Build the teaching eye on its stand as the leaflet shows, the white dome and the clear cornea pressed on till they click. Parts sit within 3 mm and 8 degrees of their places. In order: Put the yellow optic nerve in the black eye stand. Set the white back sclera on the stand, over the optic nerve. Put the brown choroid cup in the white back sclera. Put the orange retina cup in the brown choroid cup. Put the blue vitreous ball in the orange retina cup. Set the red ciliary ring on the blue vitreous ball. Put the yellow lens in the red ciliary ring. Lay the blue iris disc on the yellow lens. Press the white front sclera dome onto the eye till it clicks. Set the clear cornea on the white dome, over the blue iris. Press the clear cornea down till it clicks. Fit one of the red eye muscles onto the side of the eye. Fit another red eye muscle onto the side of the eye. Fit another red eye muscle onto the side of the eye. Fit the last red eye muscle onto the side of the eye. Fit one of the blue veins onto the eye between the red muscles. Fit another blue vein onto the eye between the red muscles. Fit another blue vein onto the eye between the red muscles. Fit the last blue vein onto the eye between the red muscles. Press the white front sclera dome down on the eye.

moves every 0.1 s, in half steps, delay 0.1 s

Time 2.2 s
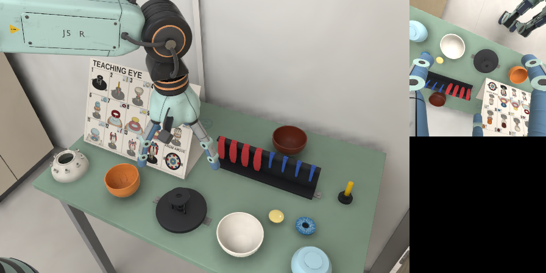C544 R482619371500600501419500558142t500418647i571541647m429541647e401542344

hold
B501499500
B503495500
B505491501
B508486502
B511482502
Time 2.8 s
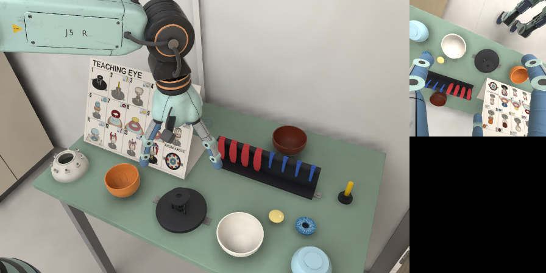C544 R484618371500600501419500558142t500418647i571541647m429541647e403542344

B513478502
B515474502
B517471503
B518469503
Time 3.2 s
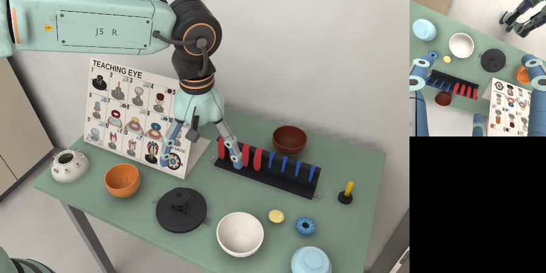C544 R495618371500600501418500558142t500418647i571541647m429541647e414542343

B519467503
B521465503
B521464503
B522463504
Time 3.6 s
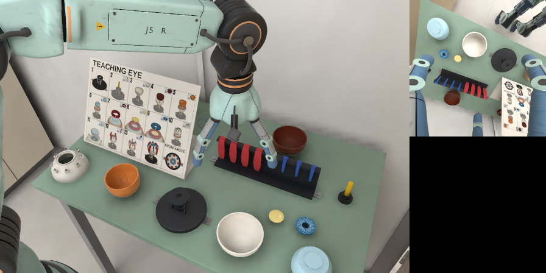C544 R511618371500600501418500557142t500418647i571541647m429541647e431542342

B522463504
B521464503
B520466503
B520467503
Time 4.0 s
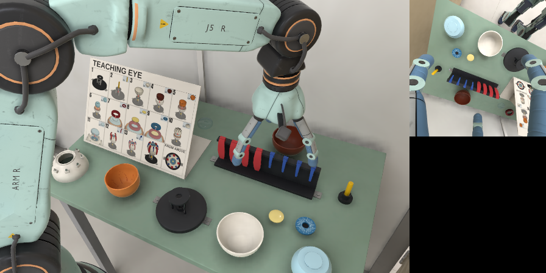C544 R530619371500600501417499556142t500418647i571541647m429541647e450542341

B518469503
B516472503
B514475503
B513479502
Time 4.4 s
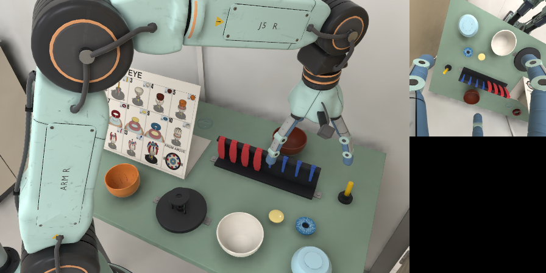C544 R546619371500600501417499555142t500418647i571541647m429541647e465542340

B510483501
B508487501
B505491501
hold
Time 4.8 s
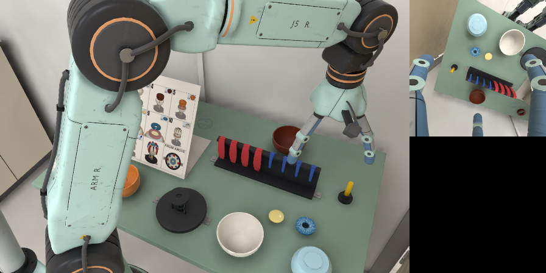C544 R555619371500600501416499555142t500418647i571541647m429541647e475542340

hold
hold
hold
hold
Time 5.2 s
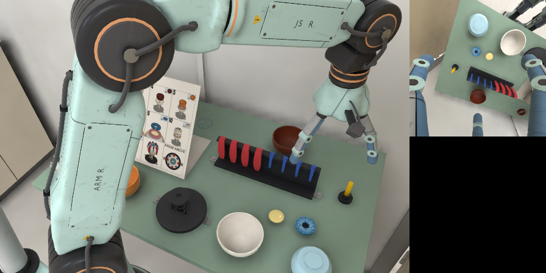C544 R555618371500600501416500555142t500418647i571541647m429541647e476542340

hold
hold
R506510505t500502500i498499500m502499500
R516522512t500512500i490494500m510494500
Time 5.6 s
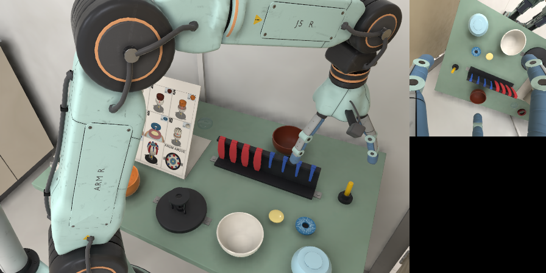C544 R555619371500600501416500555142t500418647i571541647m429541647e476542340

R528540520500504500500i490494500m510494500
R537556529500508500500t500510499i491495499m509495499
R545568536500512500500t500507499i491495499m509495499
R549574540500516500500t500505500i490495500m510495500
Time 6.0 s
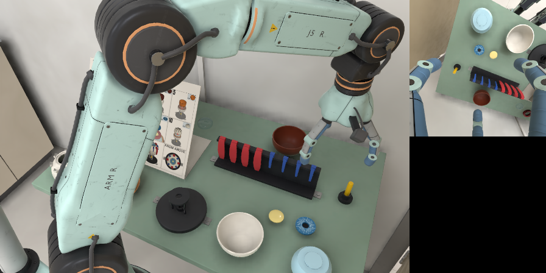C544 R561627375500600500418499557122t500431647i560534647m440534647e483546343

R553578542501518498500t500505500i489494500m511494500
R555578543501520498500t500506500i489494500m511494500
R553576542501522498500t500508500i490494500m510494500
R553578542501520498500t500509500i490494500m510494500
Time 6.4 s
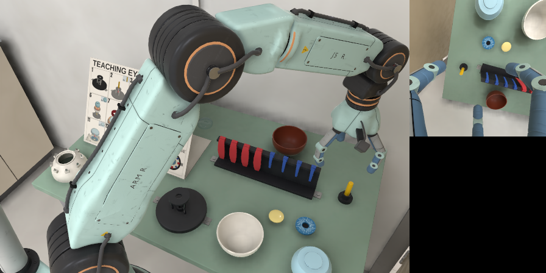C544 R572644384499600500426499568098t500438646i547528647m453528647e497556350

R552578539501520498500t500509500i490494500m510494500
R552578539501520498500t500509500i490494500m510494500
R549576540501518498500t500508500i490494500m510494500
R546574538501516498500t500512500i490494500m510494500
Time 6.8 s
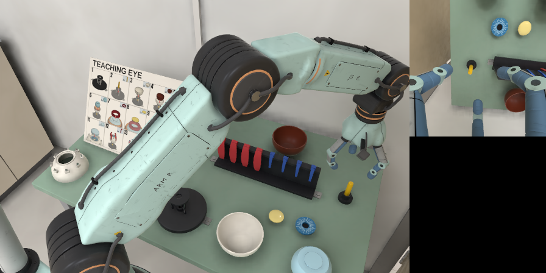C544 R584661393499600500438500578073t500449646i535521647m465521647e510572357

R534568526501512498500t500512500i496497500m504497500
R518560513501506498500t500512500i496497500m504497500
R506544505t500512500i497498500m503498500
R502528501t500504499i492496498m508496498
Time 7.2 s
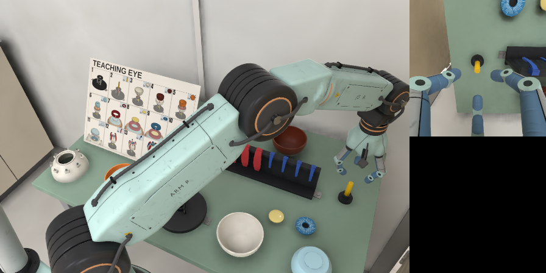C544 R591676399500600500445500584051t500463647i528516647m472516647e518586362

R500516500500500500500t500516494i476486489m524486489
Rt500505499i494497498m506497498
Rt500516495i485492493m515492493
Rt500495503i513508505m487508505
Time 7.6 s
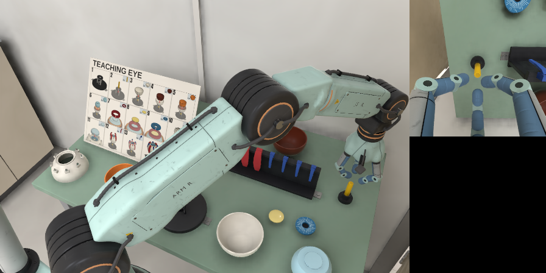C544 R592680399500600500445500584017t500477643i511506641m489506641e519588362

R500502500t500493503i512507505m488507505
R500514500
R500528500i506503502
R499536502
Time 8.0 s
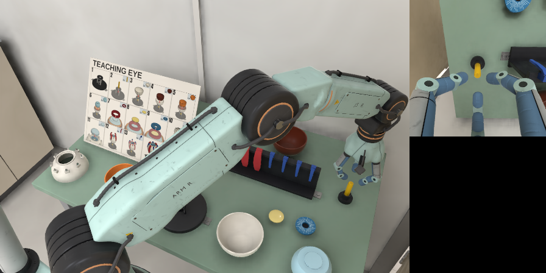C544 R592681399500600500445500584036t500473646i522513646m478513646e519589362

R499536502
R500528500
R500518500
hold
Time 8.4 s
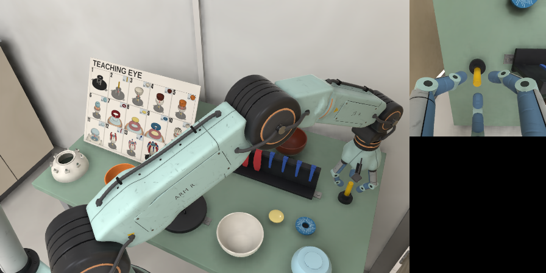C544 R592688400500600500445500584039t500472646i524514646m476514646e520592363

R500502500
Rt500505500i496498500m504498500
hold
Rt500505500i496498500m504497500
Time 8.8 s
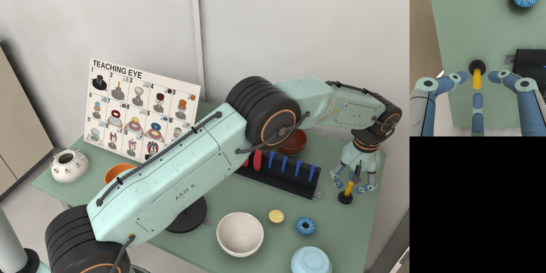C544 R592689400500600500445500584038t500473646i523514647m477514647e520593363

Rt500505500i496497500m504497500
Rt500505500i496497500m504497500
Rt500505500i496497500m504498500
Rt500505500i495498500m504498500
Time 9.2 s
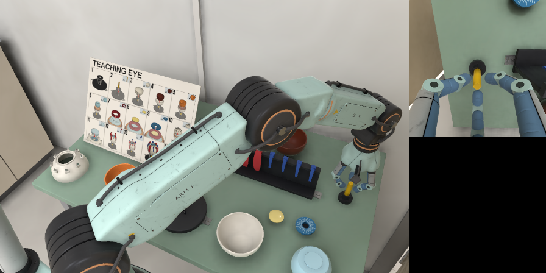C544 R592689400500600500445500584025t500480646i518510647m482510647e520593363

Rt500505500i495498500m504498500
Rt500505500i495498500m504498500
Rt500505500i495497500m504497500
Rt500505500i495497500m505497500
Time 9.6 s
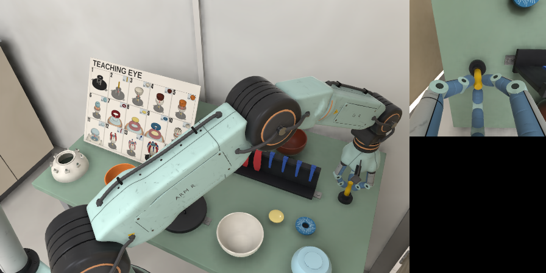C544 R592689400500600500445500584014t500486647i513508647m487508647e520593363

Rt500501499i497498498m503499498
Rt500505497i492495495m508496495
Rt500509494i488492492m512493492
Rt500511494i486492491m513492492
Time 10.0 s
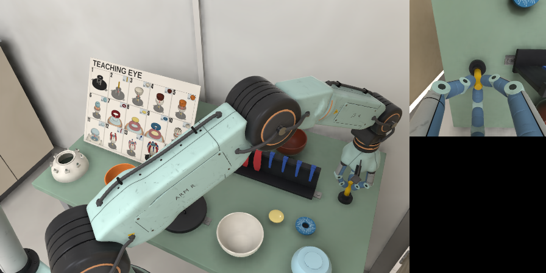C544 R592689400500600500445500584010t500488647i511507647m488507647e520593363

hold
Ri487493492m513493493
hold
hold
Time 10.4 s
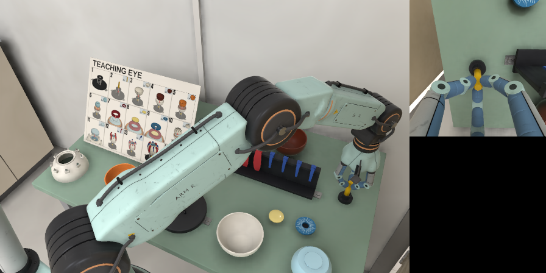C544 R592689400500600500445500584009t500489646i511506646m489506646e520593363

R500482500
R498462499
R487440500
R471424499
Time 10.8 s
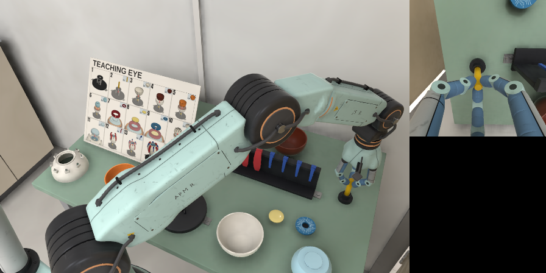C544 R591686400500600500445500584009t500489646i511506646m489506646e520591363

R452418498
R436422498
R423432498
R411446496
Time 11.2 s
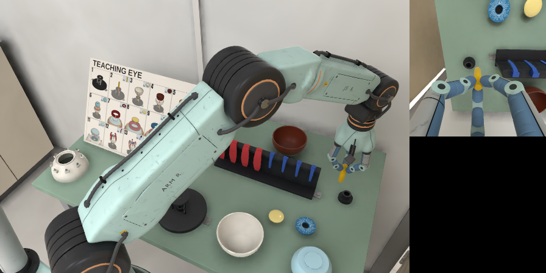C544 R582669399500600500445500584009t500489646i511506646m489506646e510574361

R402468496
R399486497
R397498496
R395502495
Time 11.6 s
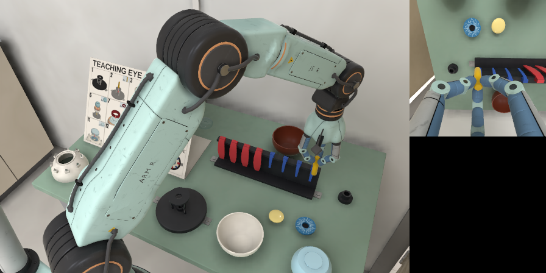C544 R561661398501600500445500584009t500489646i511506646m489506646e495558358

R395504495
R395506495
R397506496
R394506497
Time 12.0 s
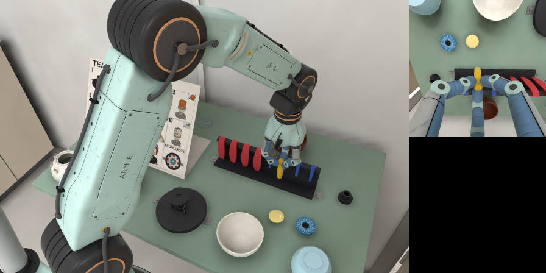C544 R538662397501600500445500584009t500489646i511506646m489506646e481549354

R397506496
R395506495
R395506495
R397506496
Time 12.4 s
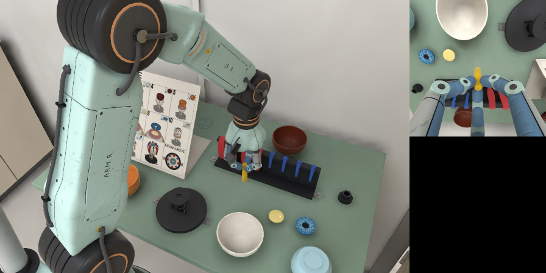C544 R515663396501600500445501584009t500489646i511506646m489506646e469543350

R399506497
R398506499
R397508496
R400508495
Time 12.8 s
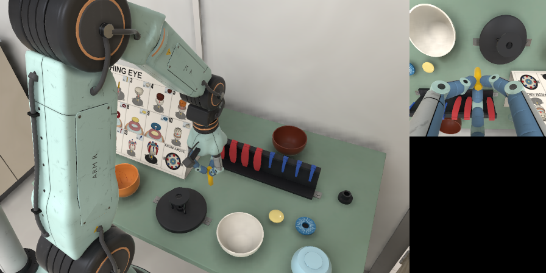C544 R492665395501600500445501584009t500489646i511506646m489506646e460539345

R419506498
R438510498
R464518500
R486522502
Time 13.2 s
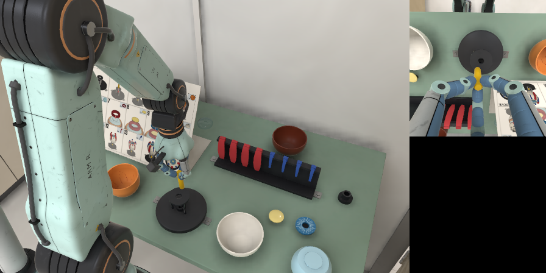C544 R473667394501600500445501584009t500489646i511506646m489506646e456537342

R497516501
hold
R500500500
hold
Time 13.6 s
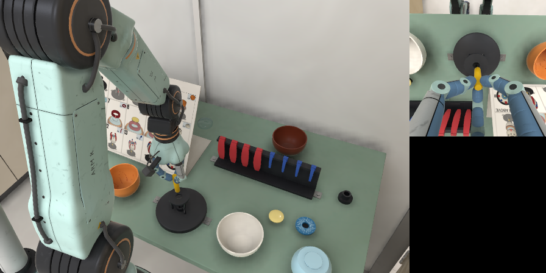C544 R471670394500600500445500584009t500489646i511506646m489506646e456538344

hold
R501502498
R502506496502500501500
R504508497
R504506497501500503500
